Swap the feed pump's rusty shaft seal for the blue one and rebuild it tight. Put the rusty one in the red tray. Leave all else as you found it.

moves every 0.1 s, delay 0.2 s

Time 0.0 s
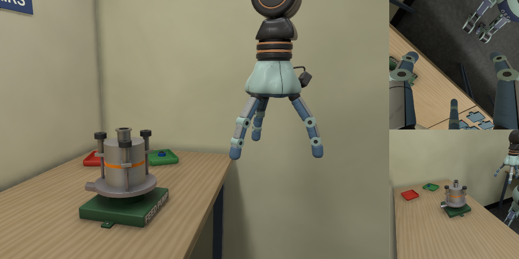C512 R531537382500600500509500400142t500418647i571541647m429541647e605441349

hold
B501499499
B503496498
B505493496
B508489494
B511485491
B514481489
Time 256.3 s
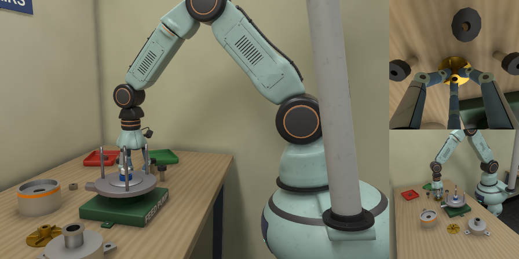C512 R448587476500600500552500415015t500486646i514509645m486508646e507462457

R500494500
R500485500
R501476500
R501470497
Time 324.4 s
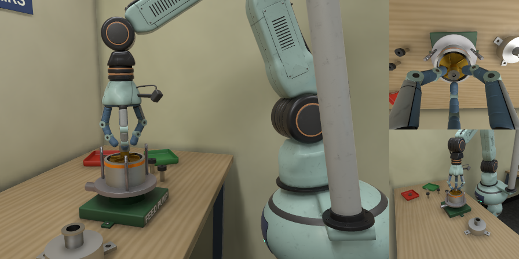C512 R454548428500600500436500423035t500475646i523513646m478513647e532446441

R500500500500444500500
R500500500500445500500
R500500500500445500500
R500500500500443500500
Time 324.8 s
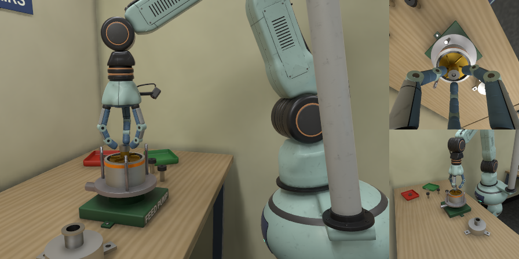C512 R454548428500600500517500401035t500475646i523513646m478513647e532446441

R500500500500444500500
R500501500500446500500
R500504500500455500500
R500507500500464500500t500504500i496498500m505497500
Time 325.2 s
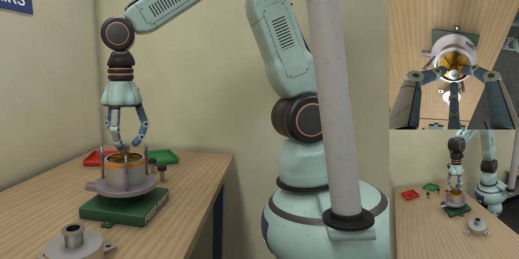C512 R454548428500600500585500448035t500475646i523513646m478513647e532446441

R500506500500478500500
R500503500500491500500t500504500i496498500m505497500
R500501500499497500500t500504500i496498500m505497500
Rt500504500i496498500m505497500
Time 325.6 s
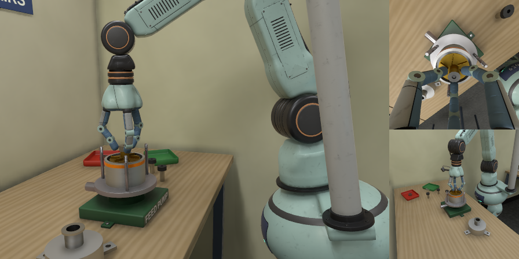C512 R454550428500600500600500498029t500478646i520512646m481511647e531446441

R500499500500500500500t500504500i496498500m505497500
Rt500503498i496498498m505497497
R500500500500501500500t500509495i488493493m513493492
R500500500500506500500t500516491i479488487m521488485
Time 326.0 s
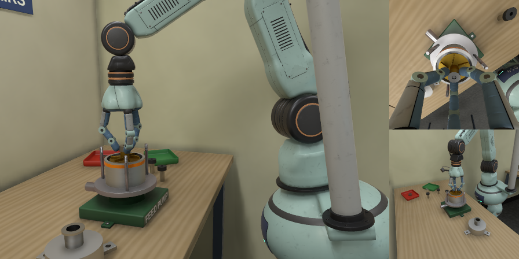C512 R454550428500600500600500501022t500481647i517510647m485509648e531446441

R500499500500514500500t500520489i475485483m526485482
R500499500500529500500
R500499501501542500500m523484483
R500499501501548500500i474489484m521482484
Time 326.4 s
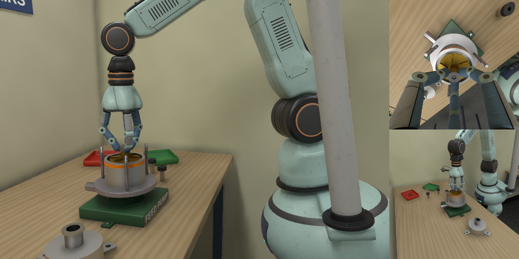C512 R454550428500600500600500491018t500482646i516509646m487509646e530446441

R500499502500552500500i472492483m517479484
R501498502500553500500i470496484m513476486
R502498502500553500500i468499484m511473486
R501498500500552500500t500519490i471503486m512470484
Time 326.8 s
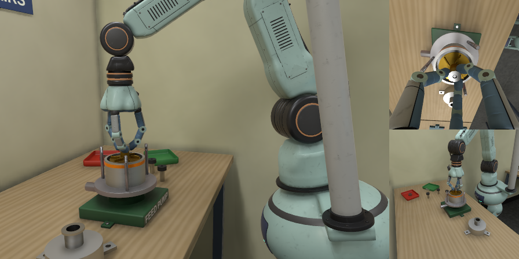C512 R454550428500600500571500430020t500482645i520501645m495515645e530446440

R501498500500552500500t501519490i472507487m510467483
R500497499500552500500t501520489i473511488m508464483
R497497498500547500500t501519489i477515491
R497497498500535500500t500516491i481503490m511475487
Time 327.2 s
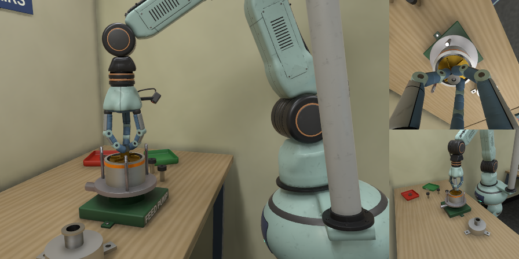C512 R455551429500600500500500400015t500485645i512494642m497518644e531446441

R497496497500522500500
R496495498500510500500t500518491i481503491m509474488
hold
hold
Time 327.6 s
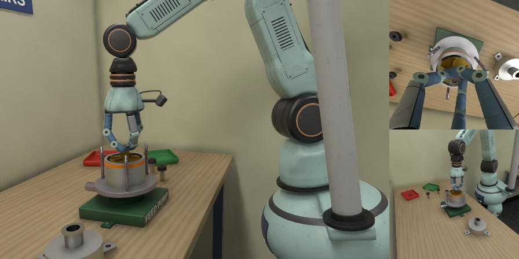C512 R455551429500600500450500413015t500486644i510491640m505518641e530446441

hold
Rt500519490i482502490m508477488
Rt500513494i487505494m503480493
Rt500501499i499512502m490488501
Rt500493501i509518505m479494505
Rt500492501i511519506m476495505
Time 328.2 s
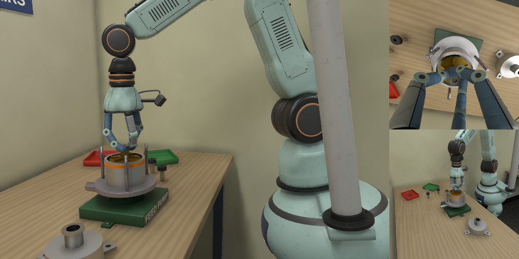C512 R455551429501600501447501415015t500485645i510490640m505518641e530446441

Rt500493501i510518505m475496505
Rt500496501i504510503m479496504
Rt500500501i500503500m490497501
R500500499500497500500t500498500i501501500m498500500
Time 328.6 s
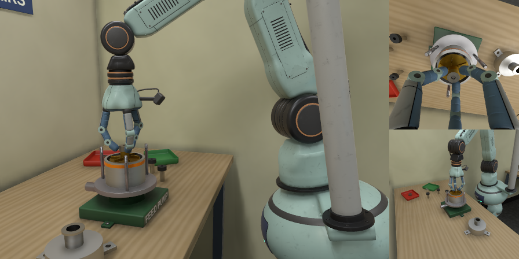C512 R454550428500600500447500415030t500477646i521510647m481513646e530446441

R500496500500483500500m502500500
R500493500500466500500
R501495500500453500500
R500499500500448500500
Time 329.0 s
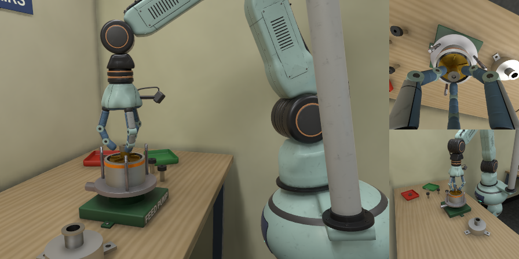C512 R454549428500600500464500407035t500475647i522513647m477512647e531446441

R500503500499453500500
R500506500499463500500t500505500i495497500m505498500
R500505500500478500500
R500502500501490500500t500505500i495497500m505497500
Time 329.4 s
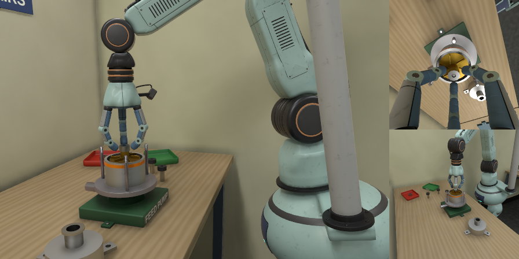C512 R454549428500600500534500406035t500474647i522513647m478512647e531446441

R500501500t500505500i495497500m505497500
Rt500505500i495497500m505497500
Rt500501500i495497500m501500500
Rt500507496i490494494m511494494
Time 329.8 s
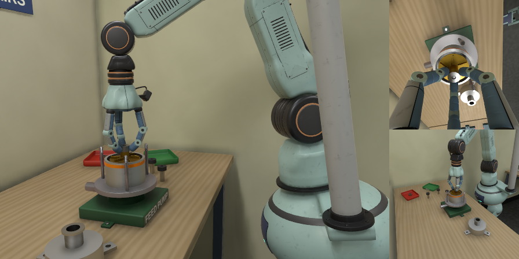C512 R454550428500600500547500412022t500481647i516509647m483510647e531446441

R500500500500501500500t500516492i480488487m521488487
R500500500500506500500t500519490i477487484m524486484
R500500500500514500500t500515493i481489488m519489488
R500499500500529500500
R500499500500542500500t500516492i478489486m520487487
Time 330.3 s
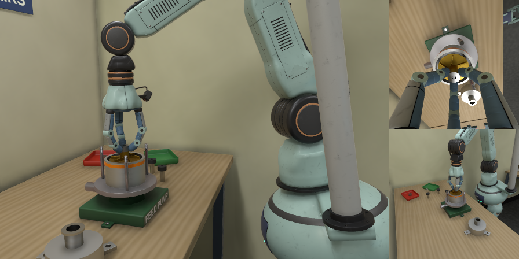C512 R454550428500600500544500410019t500482646i515508647m485509646e530446441

R501499500500547500500t500519490i473490483m520484486
R501499500500546501500t500520489i470491481m521480484
R500499500500535500500i470495482m519477484
R500499499500522500500i469498483m516474484
